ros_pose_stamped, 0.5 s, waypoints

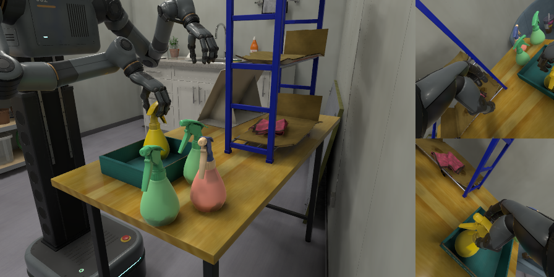R 431 91 171, -1 2 -100, 98 20 -1, 41, tips 17 18 124, 26 77 124, 6 75 124, -15 74 121. L 472 300 325, 5 -2 -100, -96 26 -6, 52, tips 17 -13 123, 27 -81 124, 6 -81 124, -16 -81 121. Base. Camera 1118 -610 413, -53 78 -34, 83 56 -1
right_pose: {position: {x: 0.4313, y: 0.0906, z: 0.1705}, orientation: {x: -0.632, y: -0.775, z: -0.003, w: 0.010}}
right_gripper: {position: 0.0410}
right_thumb: {thumb_x: 0.0166, thumb_y: 0.0182, thumb_z: 0.1236}
right_index: {index_x: 0.0263, index_y: 0.0766, index_z: 0.1242}
right_middle: {middle_x: 0.0056, middle_y: 0.0748, middle_z: 0.1242}
right_ring: {ring_x: -0.0150, ring_y: 0.0740, ring_z: 0.1209}
left_pose: {position: {x: 0.4715, y: 0.2998, z: 0.3247}, orientation: {x: -0.609, y: 0.793, z: -0.023, w: 0.017}}
left_gripper: {position: 0.0518}
left_thumb: {thumb_x: 0.0171, thumb_y: -0.0127, thumb_z: 0.1232}
left_index: {index_x: 0.0266, index_y: -0.0806, index_z: 0.1245}
left_middle: {middle_x: 0.0056, middle_y: -0.0813, middle_z: 0.1242}
left_ring: {ring_x: -0.0156, ring_y: -0.0809, ring_z: 0.1211}
base: {forward: 0.0000, left: 0.0000, turn_left: 0.000}

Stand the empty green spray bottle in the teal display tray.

right_pose: {position: {x: 0.4315, y: 0.0907, z: 0.1906}, orientation: {x: -0.632, y: -0.775, z: -0.003, w: 0.010}}
right_gripper: {position: 0.0393}
right_thumb: {thumb_x: 0.0166, thumb_y: 0.0186, thumb_z: 0.1236}
right_index: {index_x: 0.0264, index_y: 0.0753, index_z: 0.1243}
right_middle: {middle_x: 0.0056, middle_y: 0.0755, middle_z: 0.1242}
right_ring: {ring_x: -0.0154, ring_y: 0.0748, ring_z: 0.1212}
left_pose: {position: {x: 0.4716, y: 0.2996, z: 0.3248}, orientation: {x: -0.609, y: 0.793, z: -0.023, w: 0.017}}
left_gripper: {position: 0.0519}
left_thumb: {thumb_x: 0.0170, thumb_y: -0.0132, thumb_z: 0.1231}
left_index: {index_x: 0.0262, index_y: -0.0800, index_z: 0.1242}
left_middle: {middle_x: 0.0056, middle_y: -0.0813, middle_z: 0.1241}
left_ring: {ring_x: -0.0154, ring_y: -0.0809, ring_z: 0.1212}
